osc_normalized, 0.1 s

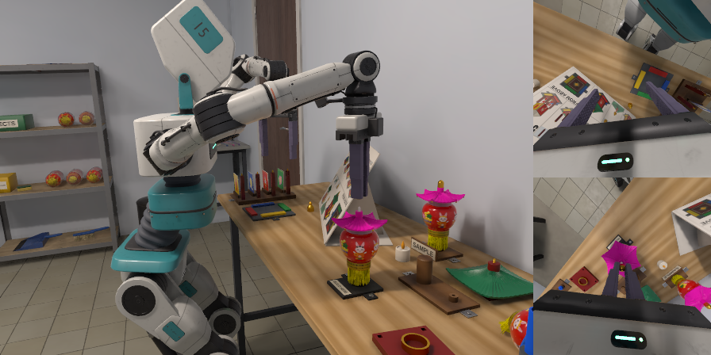R 501 -440 223, 0 0 -100, 62 78 0, 14. L 353 -1 243, 0 0 -100, -71 71 0, 110. Base. Camera 286 -1256 443, 2 98 -22, 100 -3 -4

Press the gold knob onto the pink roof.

[-0.001, -0.002, -0.021, 0.000, 0.000, 0.000, 1.00, 0.000, 0.000, 0.000, 0.000, 0.000, 0.000, -0.72, 0.000, 0.000, 0.000]
